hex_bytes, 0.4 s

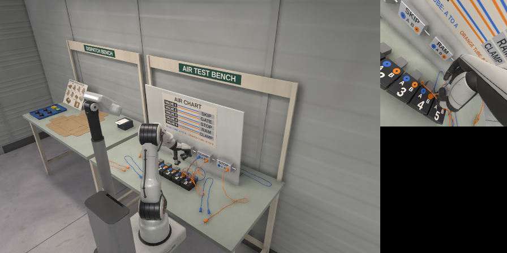R -80 1069 1507, 12 99 -6, 59 -2 81, 14, tips 24 42 154, 24 92 156, 9 61 105, -14 57 94, -31 56 84. Base. Camera 2063, -1 46 89, 100 2 0

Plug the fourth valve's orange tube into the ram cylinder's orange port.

8EF7D59E681F7CE6E2E5F800800800800800800800800800800800800800800800800800800
